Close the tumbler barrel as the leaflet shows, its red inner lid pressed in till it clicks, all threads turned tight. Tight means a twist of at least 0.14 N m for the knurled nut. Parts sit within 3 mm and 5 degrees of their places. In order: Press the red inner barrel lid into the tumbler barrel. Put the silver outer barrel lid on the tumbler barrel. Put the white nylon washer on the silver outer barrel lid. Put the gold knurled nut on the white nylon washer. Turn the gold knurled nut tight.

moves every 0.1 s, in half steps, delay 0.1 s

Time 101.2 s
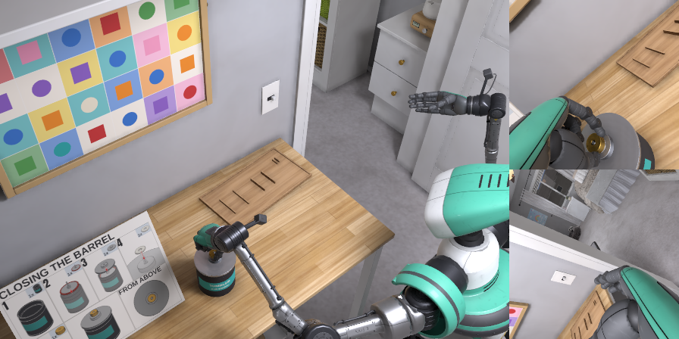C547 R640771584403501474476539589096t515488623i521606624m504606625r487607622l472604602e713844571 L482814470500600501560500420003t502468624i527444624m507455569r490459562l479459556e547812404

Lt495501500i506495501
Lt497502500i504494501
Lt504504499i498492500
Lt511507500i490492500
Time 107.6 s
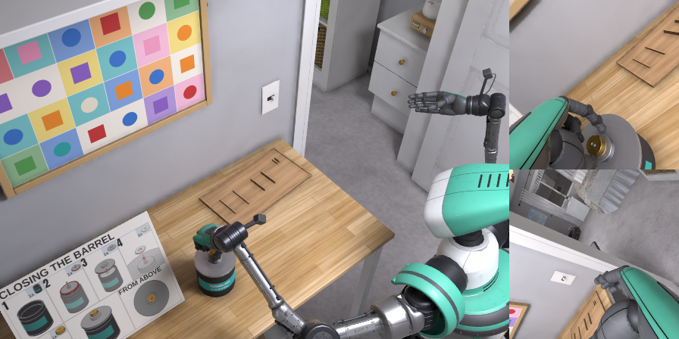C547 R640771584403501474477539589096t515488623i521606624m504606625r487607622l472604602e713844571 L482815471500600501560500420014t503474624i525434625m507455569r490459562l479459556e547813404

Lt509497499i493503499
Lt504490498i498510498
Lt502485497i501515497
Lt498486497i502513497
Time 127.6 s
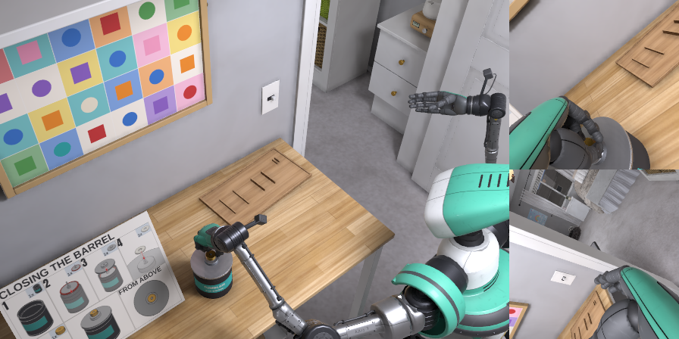C547 R640771584403501474477539589096t515488623i521606624m504606625r487607622l472604602e713844571 L482815471500600501560501420000t513459623i522450622m507456574r490459567l479460560e547813404

Lt496493499i502504499
Lt490506501i506493503
Lt488509501i507490503
Lt488510501i507490503
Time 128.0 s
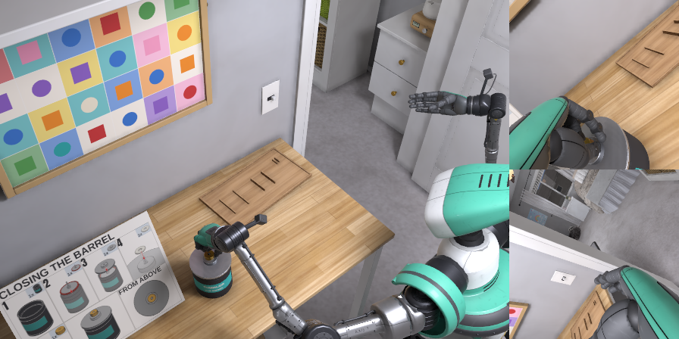C547 R640771584403501474477539589096t515488623i521606624m504606625r487607622l472604602e713844571 L482814471500600501560501420000t507462624i528445624m507456574r490459567l479460560e547813404

Lt493508500i503493501
Lt501509500i496493501
Lt508510500i488492500
Lt511508500i485494500
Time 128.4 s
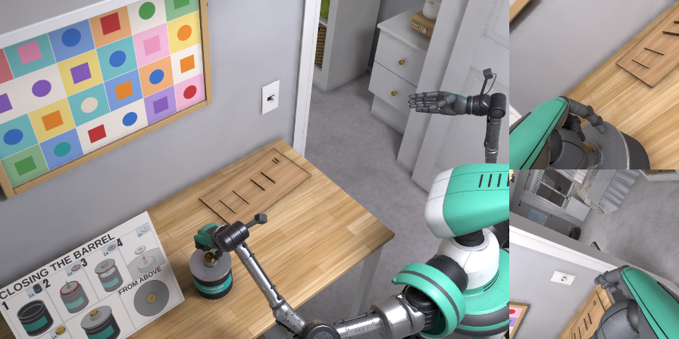C547 R640771584403501474477539589096t515488623i521606624m504606625r487607622l472604602e713844571 L482815471500600501560500420011t508472625i525435626m507456574r490459567l479460560e547813404

Lt509501499i490499499
Lt505493499i496506499
Lt502487497i500513497
Lt501485497i502515497
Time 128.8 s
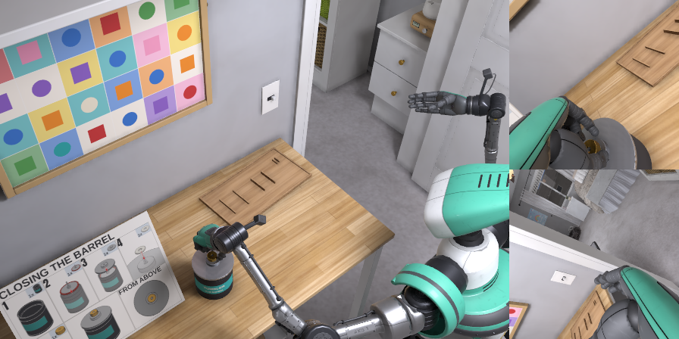C547 R640771584403501474476539589096t515488623i521606624m504606625r487607622l472604602e713844571 L482815471500600501560500420006t517468624i516439624m507456574r490459567l479460560e547813404

Lt498490497
Lt496494499
Lt496496499
Li501502499
Lt496495498
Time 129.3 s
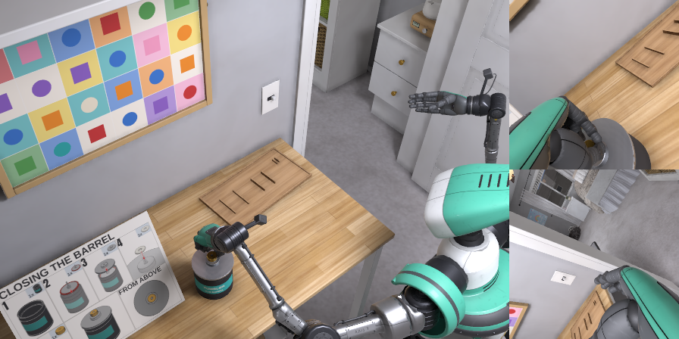C547 R640771584403501474477539589096t515488623i521606624m504606625r487607622l472604602e713844571 L482815471500600501560500420000t516462623i518449622m507456574r490459567l479460560e547813404

Li502502499
Lt496495498i502502499
Lt496495499
Li501502499
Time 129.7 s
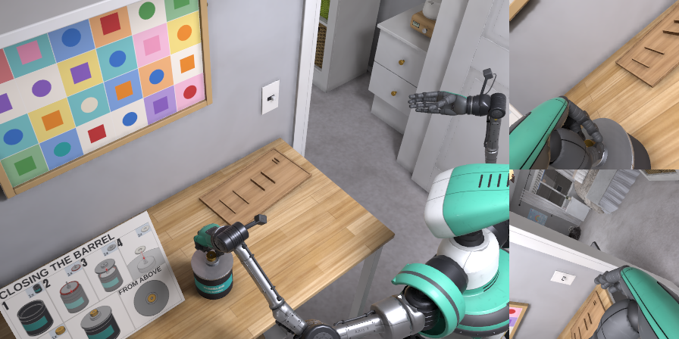C547 R640771584403501474477539589096t515488623i521606624m504606625r487607622l472604602e713844571 L482815471500600501560500420000t514461623i520449622m507456574r490459567l479460560e547813404

Lt498499500i501498501
Lt496507501i502491502
Lt494513502i503485503
Lt494512501i501487502
Lt497509500i499492501
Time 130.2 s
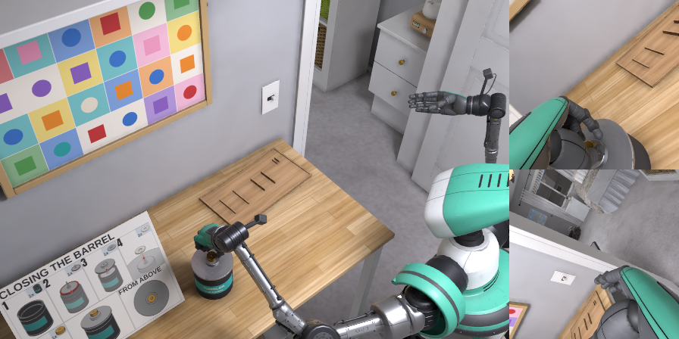C547 R640771584403501474477539589096t515488623i521606624m504606625r487607622l472604602e713844571 L482815471500600501560501420007t513469625i523438625m507456574r490459567l479460560e547813404

Lt501504500i496497501
Lt504502500i494499500
Lt499500500i501500500
Lt500499500i499500500
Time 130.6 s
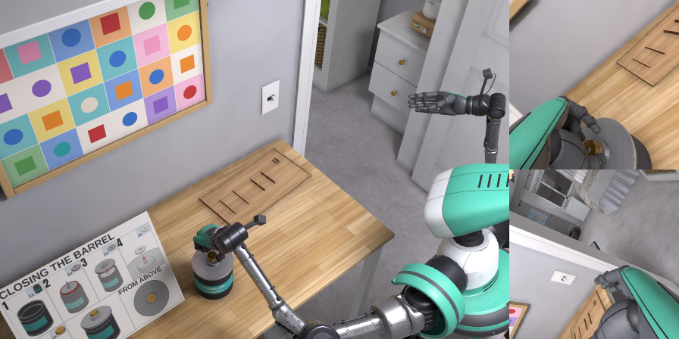C547 R640771584403501474476539589096t515488623i521606624m504606625r487607622l472604602e713844571 L482815470500600501560500420016t513475625i518433625m507456574r490459567l479460560e547813404

Lt502500500i497499500r500501499l500501499
hold
Li498498500
Lt501507501i500494501m499501507
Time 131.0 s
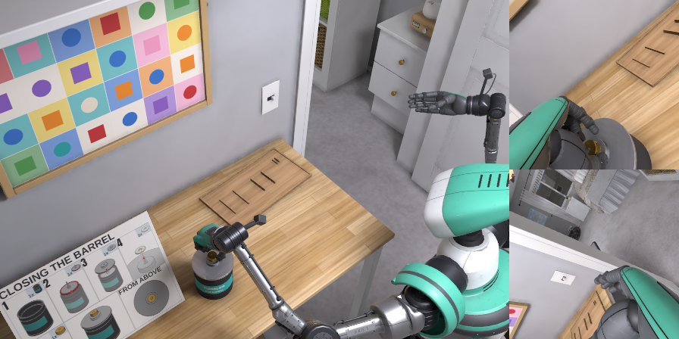C547 R640771584403501474477539589096t515488623i521606624m504606625r487607622l472604602e713844571 L482815471500600501560500420016t514475625i516432625m507456574r490460566l479461560e547813404

Lt500519502i501484502m498495527
Lt500526500i504474501m497463546
Lt501526498i505474499m499441541
Lt501517498i506482498m502446521
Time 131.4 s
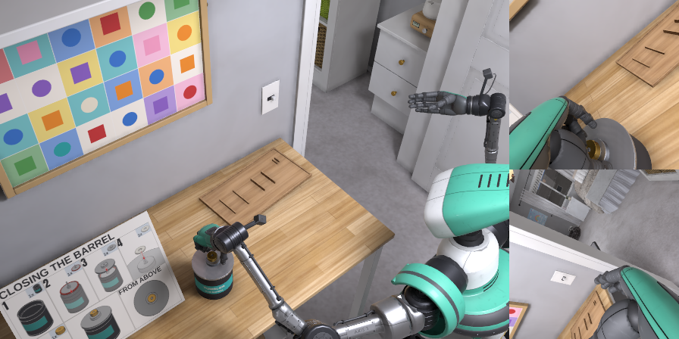C547 R640771584403501474477539589096t515488623i521606624m504606625r487607622l472604602e713844571 L482815471500600501560501420057t515496626i518410627m502439613r490460566l479461559e547813404

Lt500509499i505491498m503469505
Lt500506498i503495498m502489499
hold
Lt500503499
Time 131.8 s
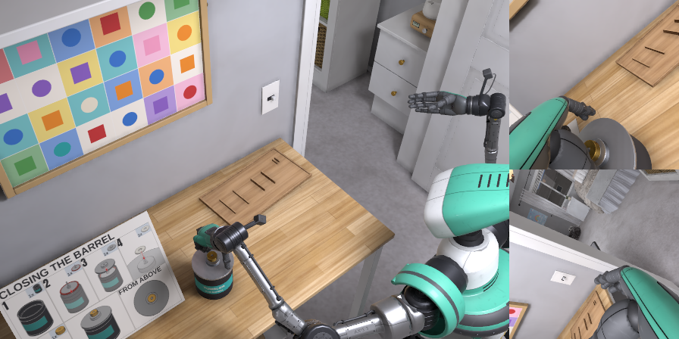C547 R640771584403501474477539589096t515488623i521606624m504606625r487607622l472604602e713844571 L482815471500600501560500420096t515510623i524398625m506395625r490460566l479461559e547813404

hold
hold
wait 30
L496498495t500493501i500499499m500502500
L489498490t500487502i500504500m500508500
